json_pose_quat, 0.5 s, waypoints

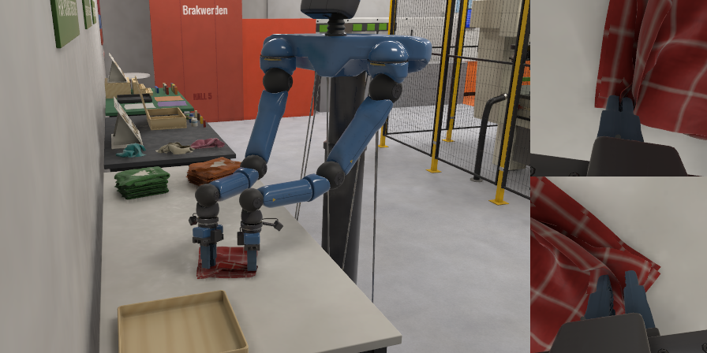R 654 -151 31, 20 13 -97, 97 -15 18, 16. L 590 -26 25, 6 4 -100, -83 -55 -7, 2. Base. Camera 1805 734 800, -82 -48 -31, -50 86 0
{"right": {"position": [0.654, -0.151, 0.031], "rotation": [0.016, 0.749, 0.652, 0.117], "gripper": 0.016}, "left": {"position": [0.590, -0.026, 0.025], "rotation": [0.029, -0.880, 0.474, -0.017], "gripper": 0.002}, "base": [0.000, 0.000, 0.000]}

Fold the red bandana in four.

{"right": {"position": [0.657, -0.152, 0.029], "rotation": [0.017, 0.749, 0.652, 0.117], "gripper": 0.020}, "left": {"gripper": 0.001}}
